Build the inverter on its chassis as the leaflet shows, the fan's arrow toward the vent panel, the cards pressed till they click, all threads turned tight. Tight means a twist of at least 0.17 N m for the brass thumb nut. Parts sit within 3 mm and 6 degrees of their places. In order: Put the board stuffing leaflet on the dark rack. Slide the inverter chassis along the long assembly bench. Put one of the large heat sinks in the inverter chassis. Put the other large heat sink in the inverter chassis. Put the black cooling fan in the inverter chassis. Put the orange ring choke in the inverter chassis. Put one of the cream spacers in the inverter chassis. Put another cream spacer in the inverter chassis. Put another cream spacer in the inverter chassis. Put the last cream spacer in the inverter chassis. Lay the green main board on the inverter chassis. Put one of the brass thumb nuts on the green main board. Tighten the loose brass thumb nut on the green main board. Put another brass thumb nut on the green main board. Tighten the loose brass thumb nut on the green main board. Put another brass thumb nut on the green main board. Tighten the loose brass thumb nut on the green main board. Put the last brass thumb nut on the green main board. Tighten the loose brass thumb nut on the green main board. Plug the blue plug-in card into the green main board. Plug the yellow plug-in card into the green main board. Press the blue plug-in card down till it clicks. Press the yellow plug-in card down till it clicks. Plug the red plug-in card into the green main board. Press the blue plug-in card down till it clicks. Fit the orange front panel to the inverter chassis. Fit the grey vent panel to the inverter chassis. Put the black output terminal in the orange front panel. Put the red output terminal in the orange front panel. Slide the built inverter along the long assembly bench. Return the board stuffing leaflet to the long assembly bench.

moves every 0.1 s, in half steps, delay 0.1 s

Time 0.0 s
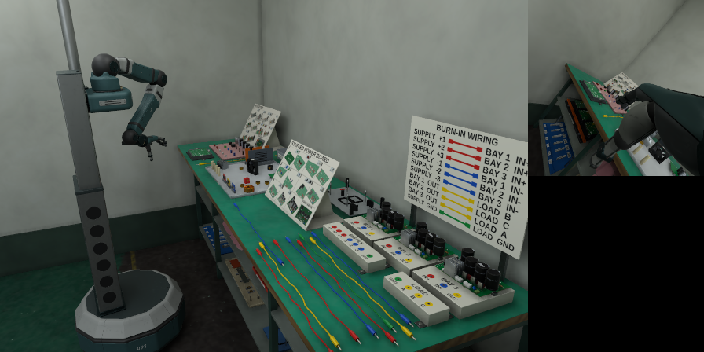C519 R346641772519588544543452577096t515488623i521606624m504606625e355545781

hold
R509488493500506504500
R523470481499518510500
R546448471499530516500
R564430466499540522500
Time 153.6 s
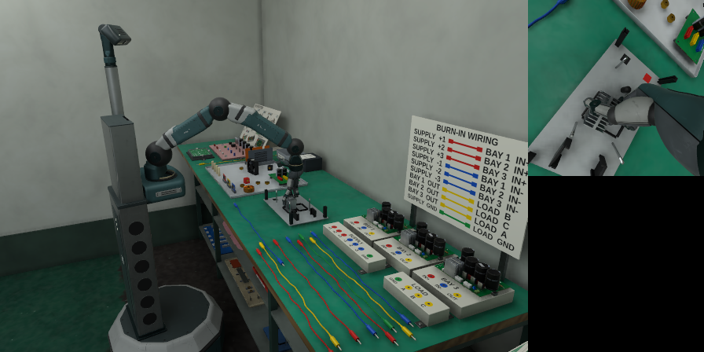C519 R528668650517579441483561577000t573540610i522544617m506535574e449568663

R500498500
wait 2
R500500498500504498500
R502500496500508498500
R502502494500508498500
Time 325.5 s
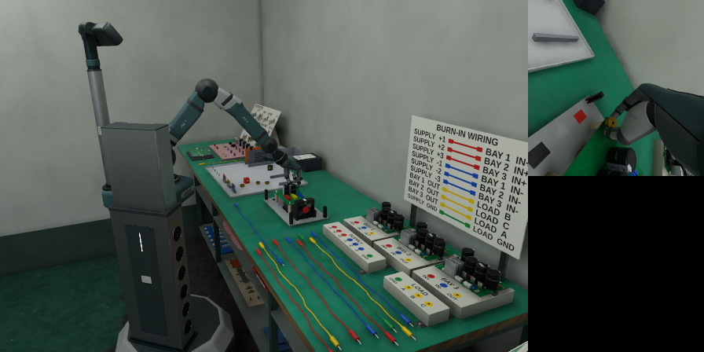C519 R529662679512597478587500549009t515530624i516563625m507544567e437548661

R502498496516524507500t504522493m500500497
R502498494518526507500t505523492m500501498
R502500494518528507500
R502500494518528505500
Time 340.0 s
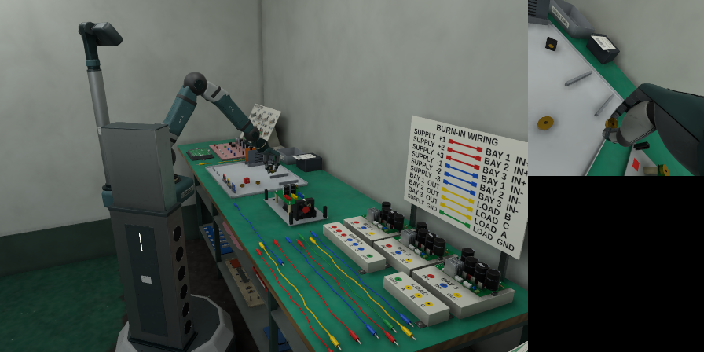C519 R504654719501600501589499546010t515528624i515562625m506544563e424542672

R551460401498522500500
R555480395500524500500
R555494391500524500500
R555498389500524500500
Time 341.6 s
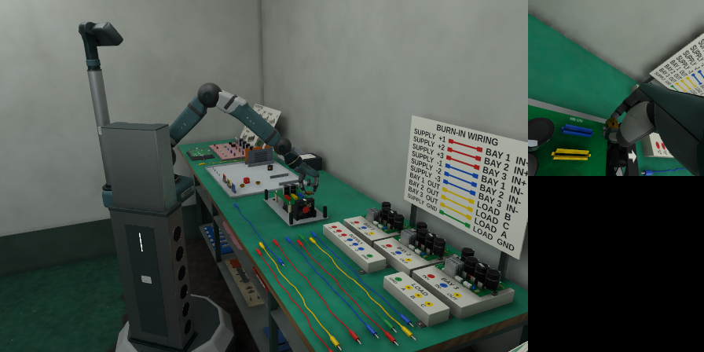C519 R542656644500600500600500493011t515528624i515562625m506545563e442551647

R500502498
hold
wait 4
R500504502
R500508504
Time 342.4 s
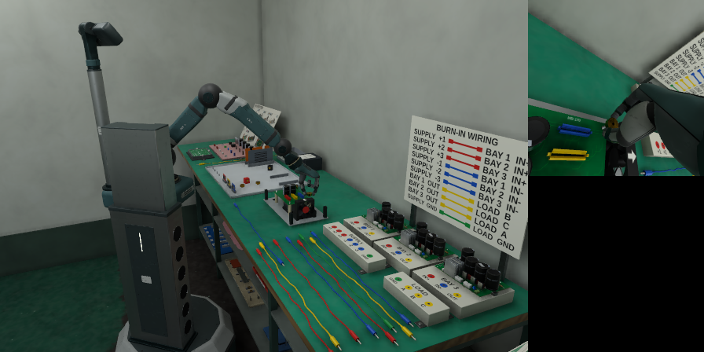C519 R542657644500600500600500493011t515528624i515562625m506545563e442552647

hold
R500502502
R500504500
R500510500
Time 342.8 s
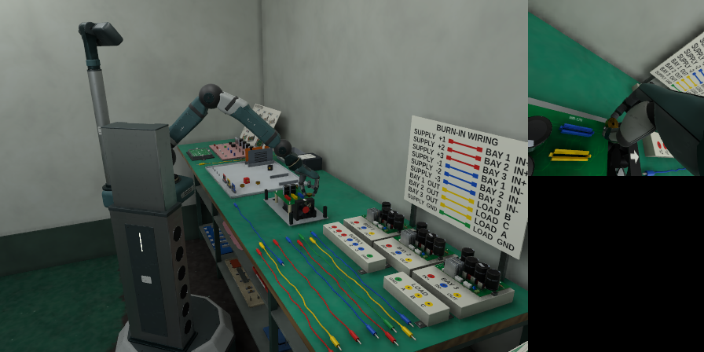C519 R542658645500600500600500493011t515528624i515562625m506545563e443552647

R500512500
R500510500
hold
hold
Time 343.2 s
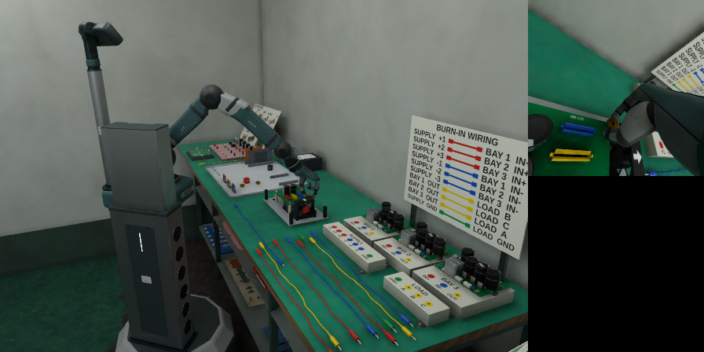C519 R542660644500600500600500493011t515528624i515563625m506545563e444553647

hold
hold
R500504500
R500506500
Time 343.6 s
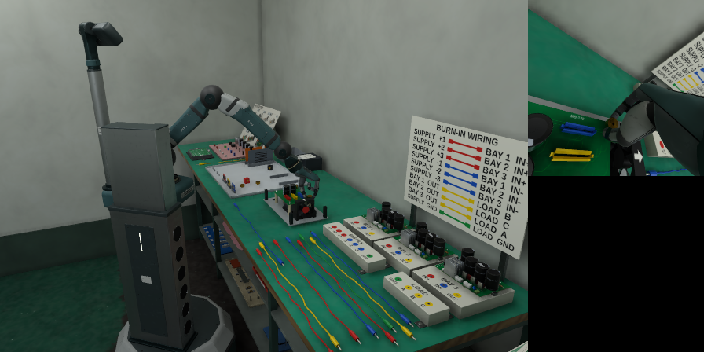C519 R542660644500600500600500493011t515528624i515563625m506545563e444553647

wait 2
R498500500
hold
Rt500505499i501494498
Rt500502500i500498500
Rt500499500i500501500
Rt500497500i500503500
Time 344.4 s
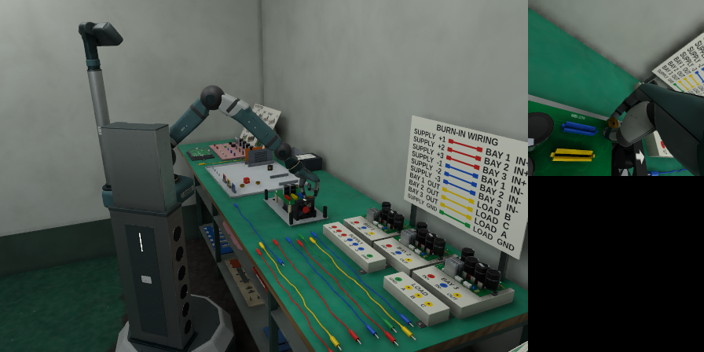C519 R542661644500600500600500493011t516528624i515564626m506545563e444553647

Rt500495500i500504500
hold
Rt500499500i500503500m500500502
Rt500499500m500499506
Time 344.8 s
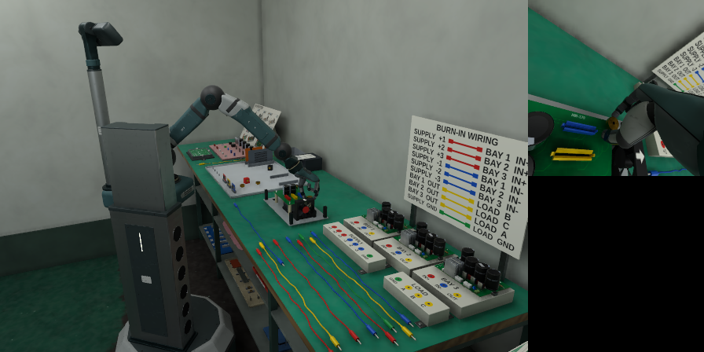C519 R542661644500600500600500493017t515524624i515568626m506545563e444553647

Rm500500506
Ri500501500m500500506
Rm500500502
Rm500500502
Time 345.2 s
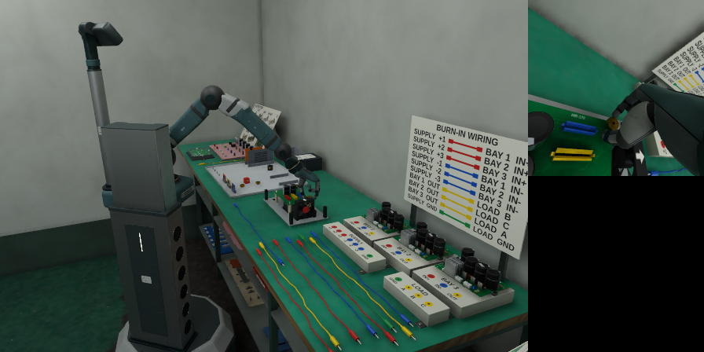C519 R542661644500600500600500493018t515524624i515570626m507544570e444553647

Rm500500502
hold
Rm500500502
Rm500500502
hold
Rm500500502
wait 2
R504498498
R510498501
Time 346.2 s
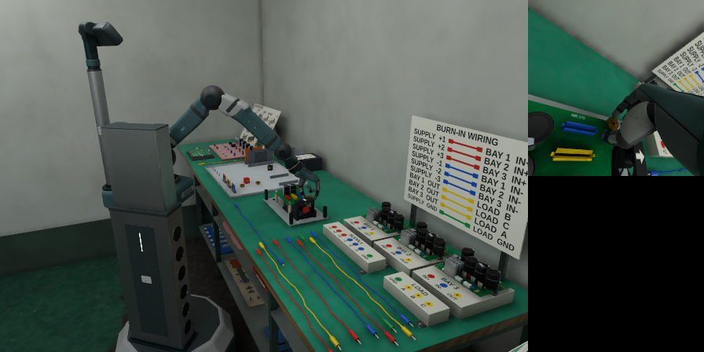C519 R542661644500600500600500493018t515524624i515570626m507544574e444553647

R517498513500498500500
R524498524500494500500
R535500518
R542500503t500504500
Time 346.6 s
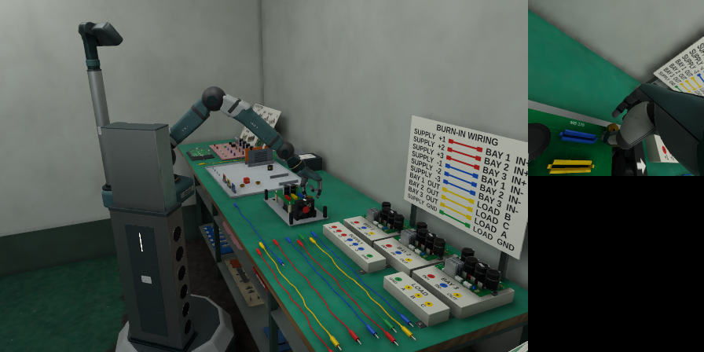C519 R545661647500600500600500495022t515520624i515570626m507544574e446555648

R537500482500502500500t499505500
R524500468500506498500t497506500
R503500462500506498500
R482502465500506500500t494501500
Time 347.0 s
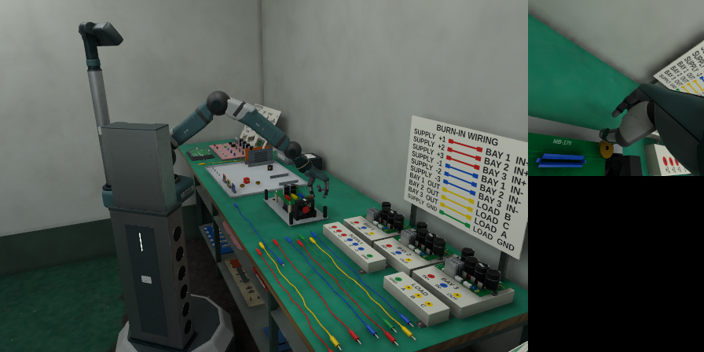C519 R552661645500600500600500493017t519525625i515570626m507544574e450559647

R465500480
R456502497t497496500
R463500518500498500500t500495500
R474502530500494500500t501493501
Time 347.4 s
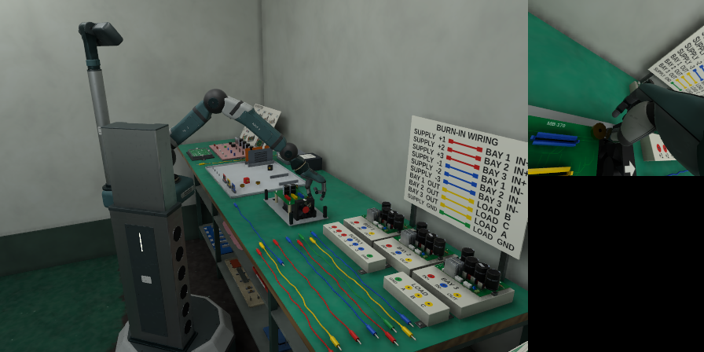C519 R546661640500600500600500491013t511529624i515570626m507544574e446555646

R497500538500494500500t504494501
R518500537500494500500t506497501
R535500522t506500500
R542500505t505504500
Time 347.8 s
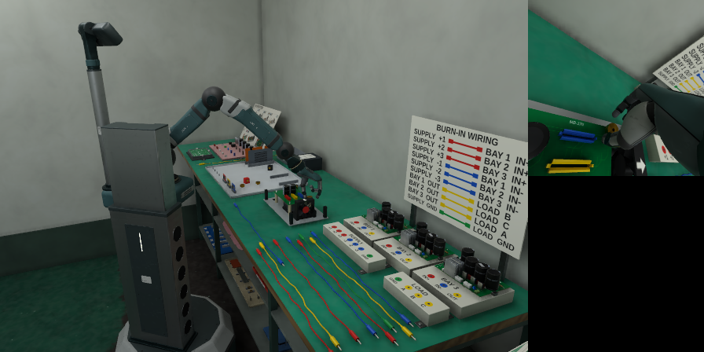C519 R546661647500600500600500495024t513518625i515570626m507544574e447556648

R537500484500502500500t502506499
R524500470500504500500t499507499
R504500462500506500500t496507499
R484500463500506498500t493504499
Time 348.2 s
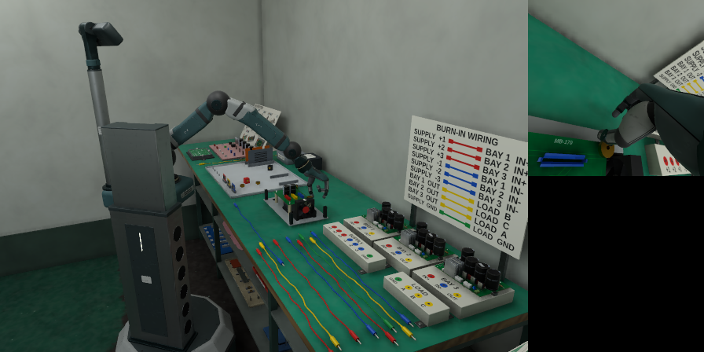C519 R553661644500600500600500493017t522525624i515570626m507544574e450559647

R465500478t493499500
R456502495t494496501
R461502517500498502500t497493501
R472504532500494502500t499491502
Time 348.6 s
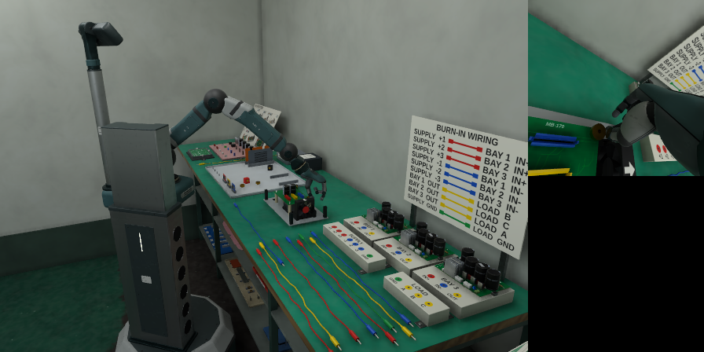C519 R547661640501600500600499490010t513532623i515570626m507544574e447556645

R495502540500494500500t503491502
R516500537500494500500t506495501
R533500522t507499500
R542500505t506504500
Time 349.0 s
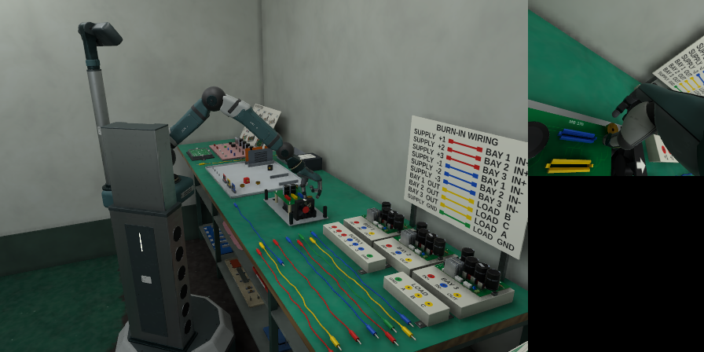C519 R546661647500600500600500495026t512516625i515570626m507544574e447556648

R539500485500502500500t504508499
R526500470500504500500t500510499
R504500462500506498500t496510499
R484500463500506498500t493505499
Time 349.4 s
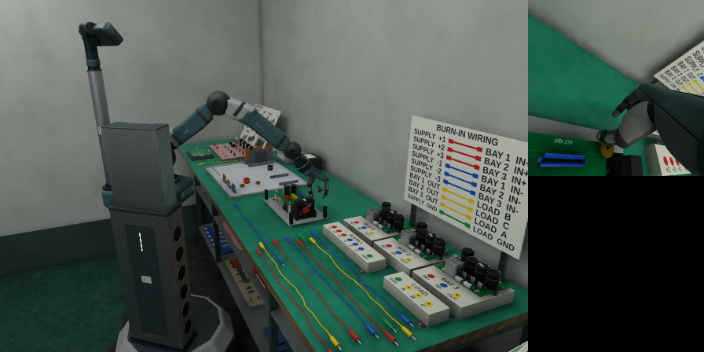C519 R553661644500600500600500493018t522524624i515570626m507544574e450559647

R465502478t493501500
R456504497t494497501
R461502517500498500500t496493502
R472502532500494502500t499490502
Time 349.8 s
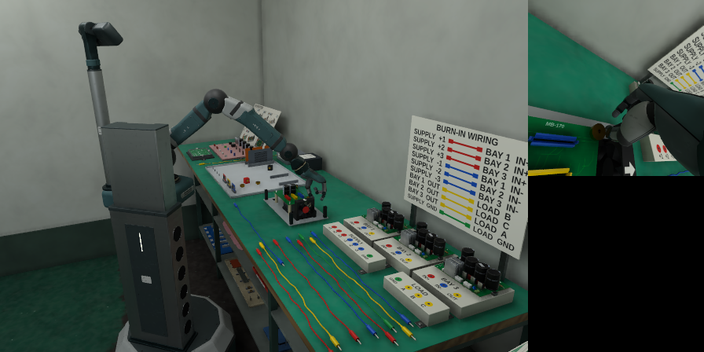C519 R547661640501600500600499490009t514533622i515570626m507544574e447556645

R495502540500492502500t503491502
R516502537500494500500t506495501
R533502522t507499500
R542500505t507504500
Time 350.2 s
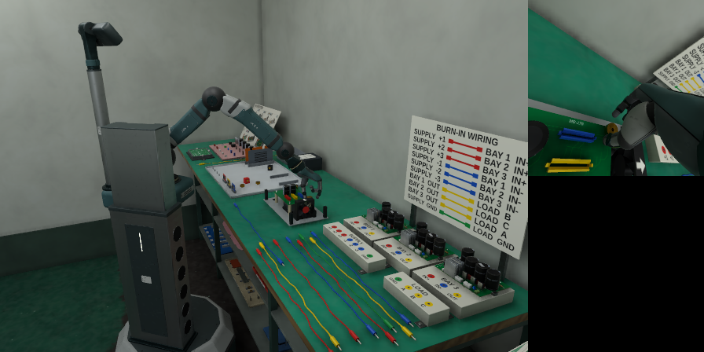C519 R545661646500600500600500495024t510518625i515570626m507544574e446555648

R539500485500502500500t504508499
R528500470500504500500t500510499
R504500462500506500500t496509499
R482500465500506500500t493505499
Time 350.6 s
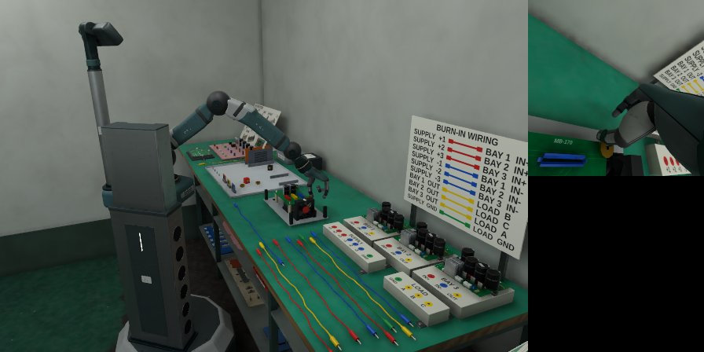C519 R552661645500600500600500494020t522522625i515570626m507544574e450559647

R465502478t493501500
R458502495t494497500
R461502517500498500500t496493501
R470502530500496500500t499490502
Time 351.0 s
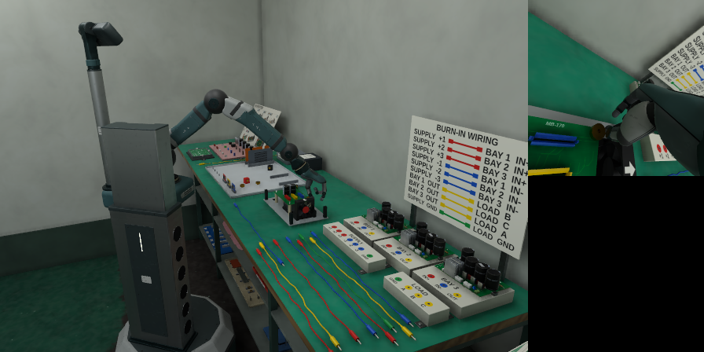C519 R547661640500600500600500490009t514533623i515570626m507544574e447556645

R484502525500496500500t502490502
Rt506494502
Rt505498501
R500500500t503501500
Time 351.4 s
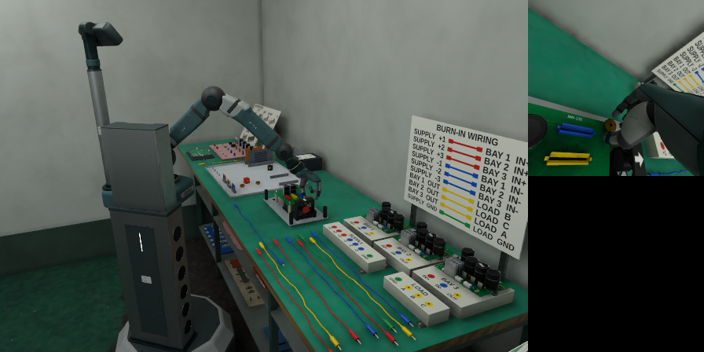C519 R544661644500600500600500493021t513521625i515570626m507544574e445554647

R498500502t501503500
R494500502
R490498501498498500500
R492498501492490499500
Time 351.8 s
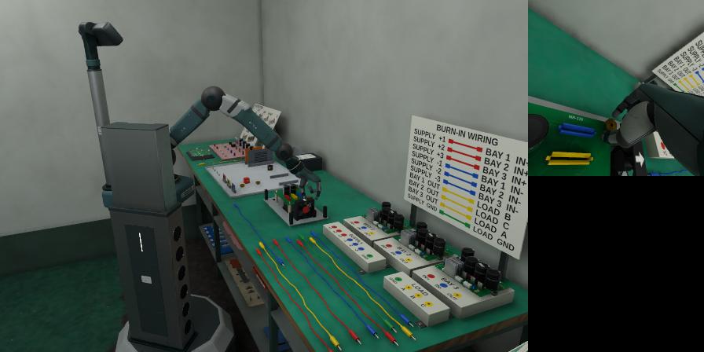C519 R543661644500600500600500493019t515523625i515570626m507544574e445554647

R496498504486482499500
R500500504484476501500
R500500504482476501500
R500502504484476499500
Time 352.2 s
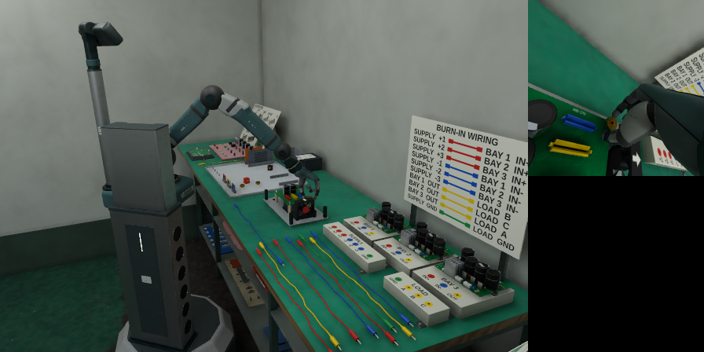C519 R542661644501600490600500507018t515524625i515570626m507544574e444553648

R498500504484478497500
R498500504484478497500
R498500502484478497500
R500504502490486497500
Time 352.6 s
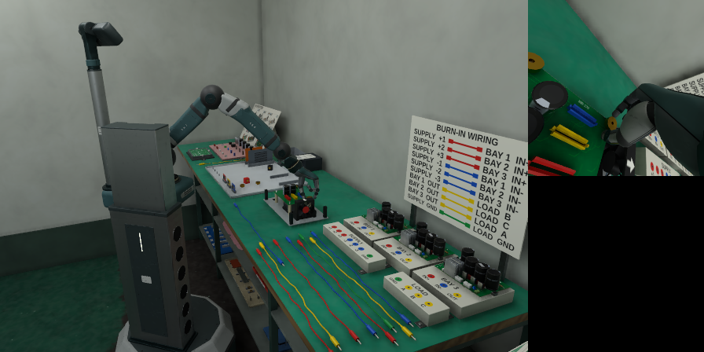C519 R542661644505598479597500523018t515524625i515570626m507544574e444553649

R500504500
hold
hold
hold
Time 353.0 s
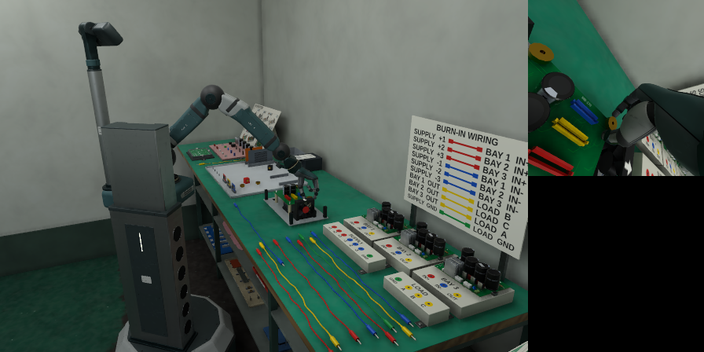C519 R542662644507597476596500527018t515524625i515570626m507544574e444553649

Rt500507500i500494500
hold
Ri500494500
Rt500501499i500494499
Rt501506498
Rt501515496i502487496m500500498
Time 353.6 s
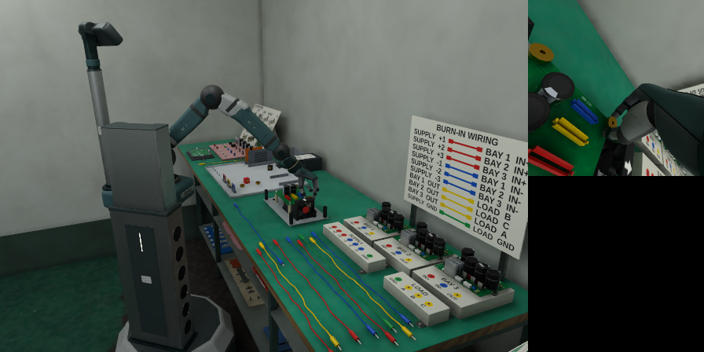C519 R542662644507597476596500527011t515528625i515564626m507544574e444553649

Rt502523493i503481493m500500497
Rt502524492i504478492
Rm500500497
Rt502523492m500500497
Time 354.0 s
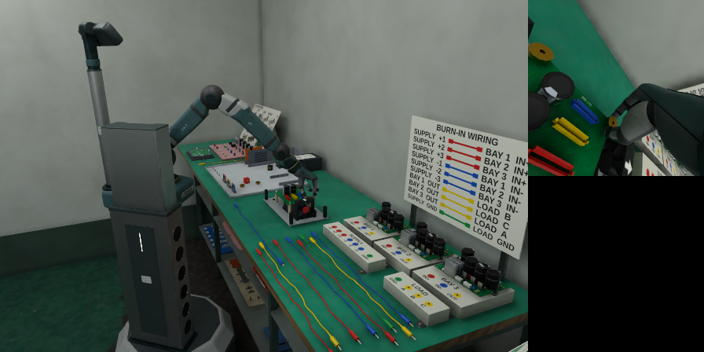C519 R542662644507597476596500527008t515530624i516563625m507544571e444553649

Rm500500497
Rm500500497
hold
R500500500504506500500m500500497
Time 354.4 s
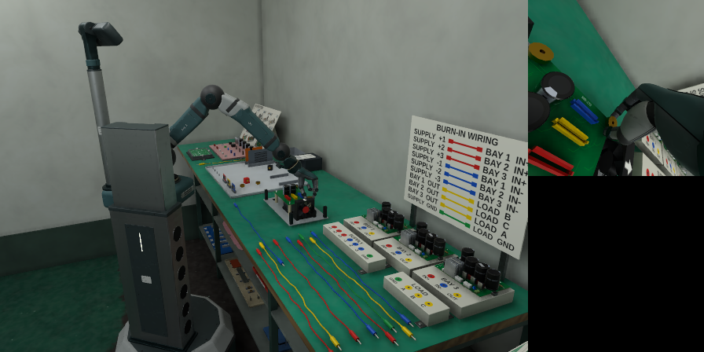C519 R542662644507597476596500527008t515530624i516563625m507544568e444553649

R500500498512516503500
R500500498518522505500t503523492m500500497
R502498496520526503500
R500498496520526501500t505523492m500501497
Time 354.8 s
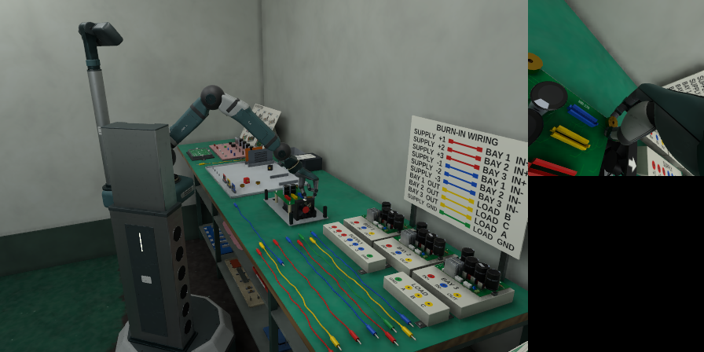C519 R542662644502599486599500512008t513530624i516563625m507544565e444553648

R500498496520526501500
R500500494520526501500
R500500494520528499500
R498500494520528499500
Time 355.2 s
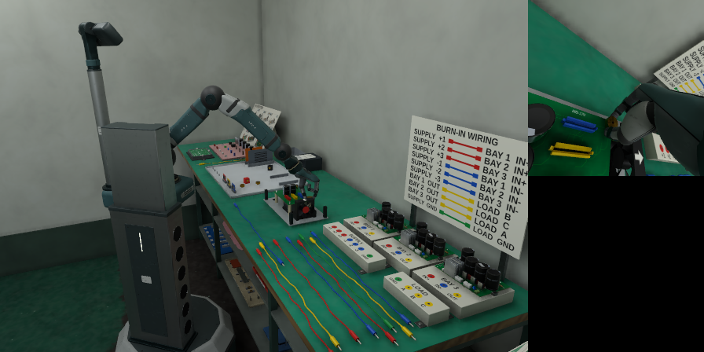C519 R542662644501600500600499492008t513530624i516563625m507545563e444554647

R498500494518528497500
R498500496518526497500
R498500496518526495500
R496502496518526495500t506523492
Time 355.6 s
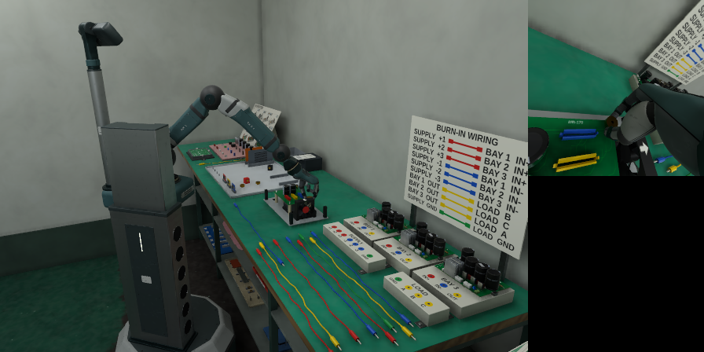C519 R542662644503599512597500475008t513531624i516563625m507545562e444553647

R496502496518526493500
R498502496514520495500
R498500498
hold
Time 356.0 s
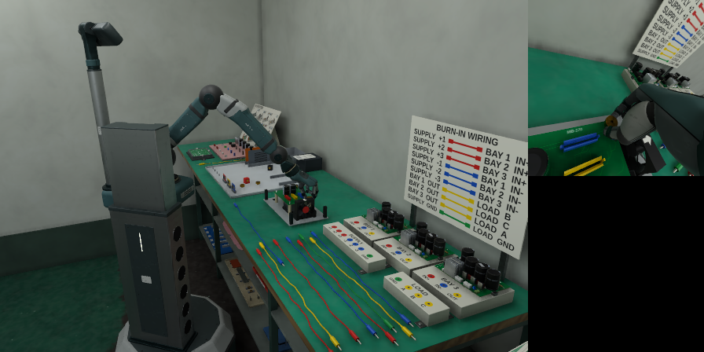C519 R542662643510597522592500460008t515531624i516563625m507545562e443553646

R500500500500500500500
hold
Rt502512497i501489497
Rt499500500i500499500
Rt500498500i500502500
Rt500496500i500504500
Rt500493500i500507500m500499503
Rt500493500m500499506
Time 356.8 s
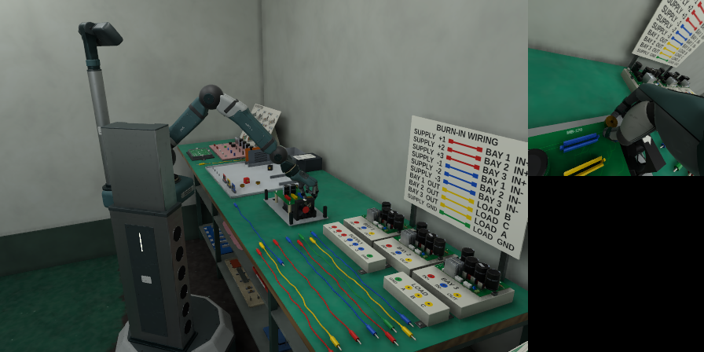C519 R542662643510597523592500460012t515528625i516565626m507545562e443553646

Rt500494500i499503500m499500507
Rt500496500m499500506
Rm500500506
Rm500499504
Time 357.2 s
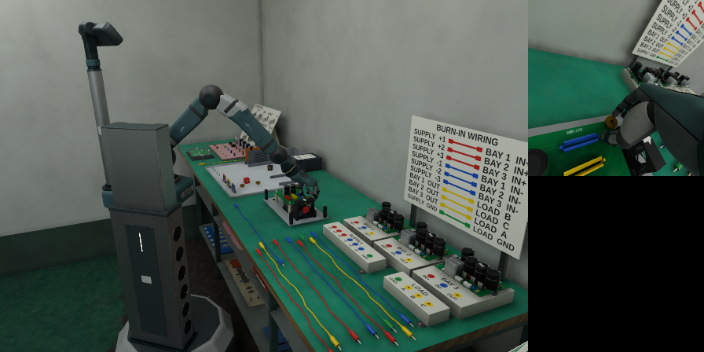C519 R542662643510597523592500460021t515522624i515571626m506544569e443553646

Rm500500503
hold
Rt501500500m500500501
R500498502494490502500
R502494504480474507500t501501500
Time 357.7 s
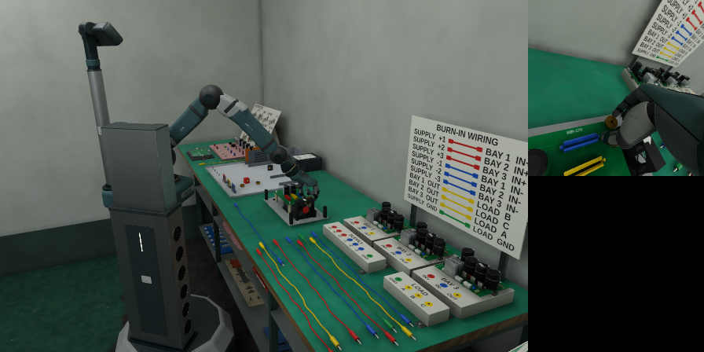C519 R542662643510597523592500460021t515521624i515571626m506544574e443553646

R504494506471460508500t500501500
R504496506467454508500t500502500
R502498506466452506500
R499500508466452502500
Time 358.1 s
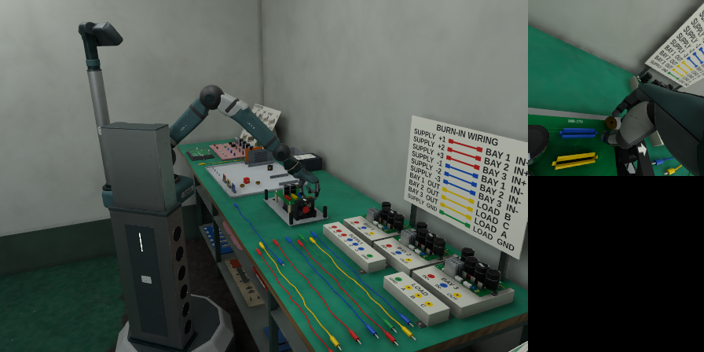C519 R542661644502600506599499484020t516522624i515571626m506543574e444553647

R499500508466452498500
R499500508466454496500t499500500
R497502508474464496500
R498506504486482497500
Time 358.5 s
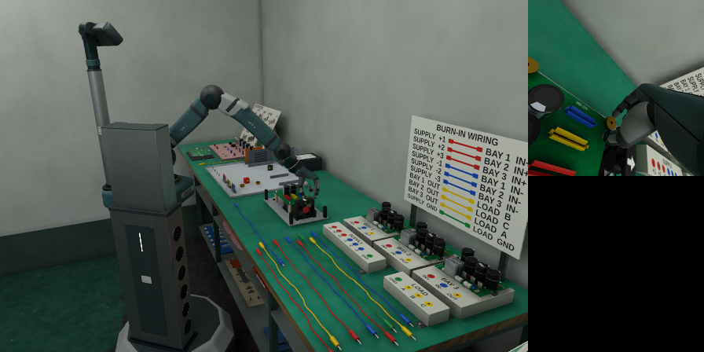C519 R542661644504598481598499519019t516523624i515571626m506543574e444553648

hold
hold
hold
hold
hold
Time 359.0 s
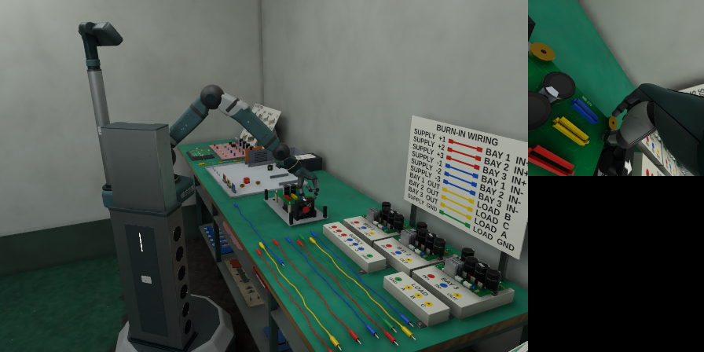C519 R542662644507597476596500527019t515523624i515571626m506543574e444553649

hold
Rt500505500i500494500
hold
Rt500505500i500494500
Rt500505500i500493500
Rt500504500i500493500
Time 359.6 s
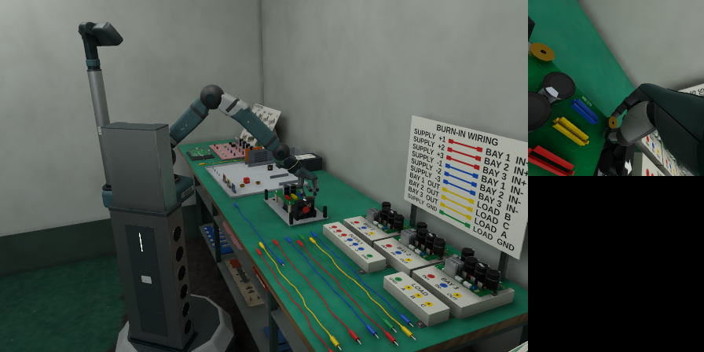C519 R542662644507597476596500527011t515528624i515565626m506543574e444553649

Rt500502500i500498499
Rt501507498i502490497m500500499
R500502500t501516495i503482494m500500497
Rt502522492i504476491
Rm500500497
Rt502522492i504476491m500500497
Rm500500497
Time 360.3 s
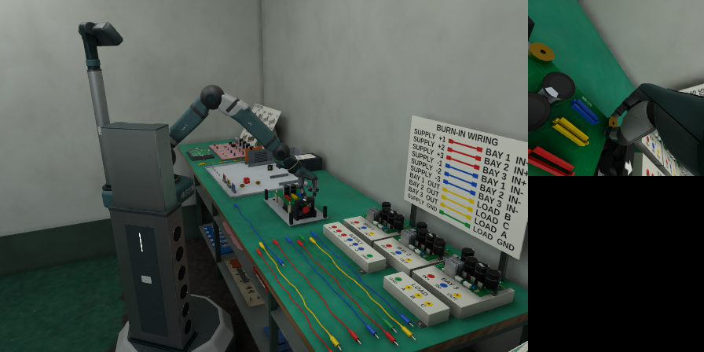C519 R542662644507597476596500527008t515530624i515562626m506544570e444553649

Rm500500497
hold
Rm500500497
R500500498504506502500
R500498498512516503500
R500498496518524503500m500500497
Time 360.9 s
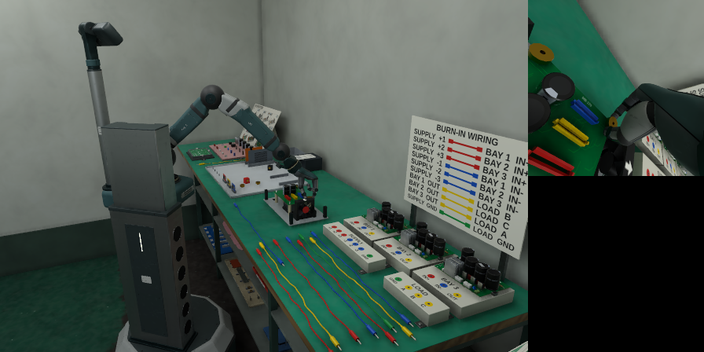C519 R542662644506597477597500526008t515530624i515562626m507544566e444553649

R500500494520526503500
R500500494520526503500
R500500494520528501500m500501499
R500500494520528501500
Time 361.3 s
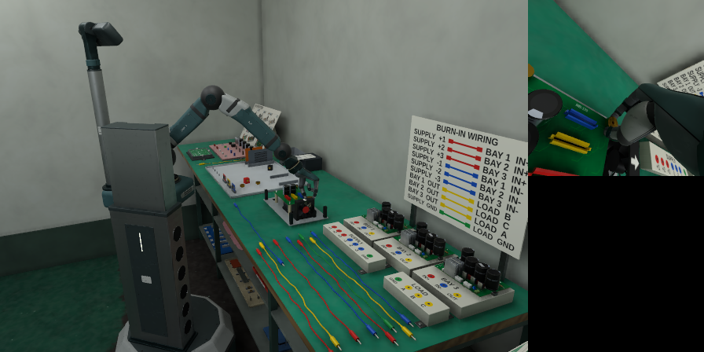C519 R542662644501600491600500505008t515530624i515562626m507544563e445554648

R498500494520528499500
R498500494518528499500
R498500494518526497500
R498500494518526497500
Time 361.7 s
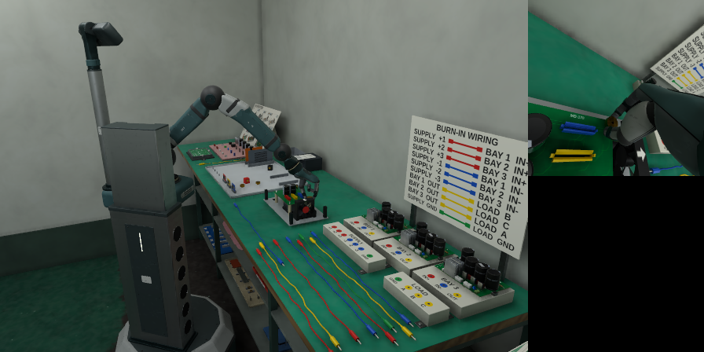C519 R542662644501600504599500487008t515530624i515562626m507545563e444553647

R496500494518528495500
R496502494518526495500
R496502496518526493500
R496502496514520495500
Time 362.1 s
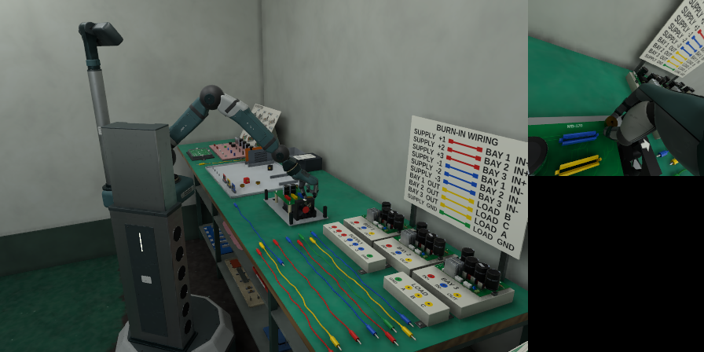C519 R542662643506598517595500468008t515530624i515562626m507545563e444553646

hold
R498500498502502500500
R498500500
hold
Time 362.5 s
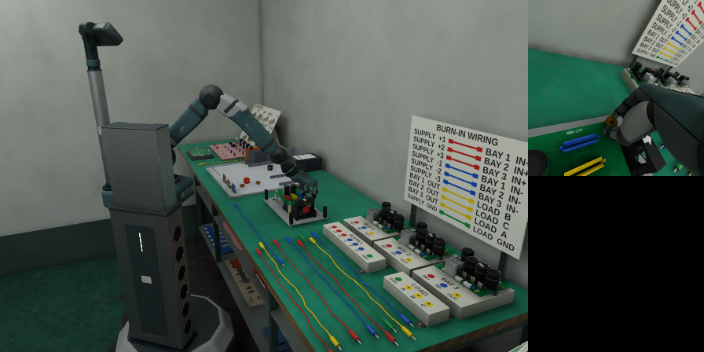C519 R542662643510597523592500460008t515530624i516562626m507545563e443553646

R500500500
hold
hold
hold
R500500500500500500500
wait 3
Rt502516495i503483494
Rt501505499i501495499
Rt500499500i500501500
Rt500497500i499503500
Rt499495500i499506500m500500501
Rt499492500i499509499m500501503
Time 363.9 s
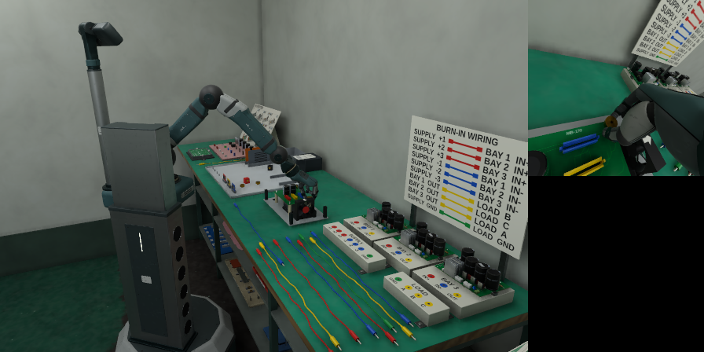C519 R542662643510597523591500460012t516527624i516565626m507545563e443553646

Rt500495500i500506499m500500505
Rt500496500i500503499m500500506
Rt500499500m500500506
Rt500501500i500499500m500499505
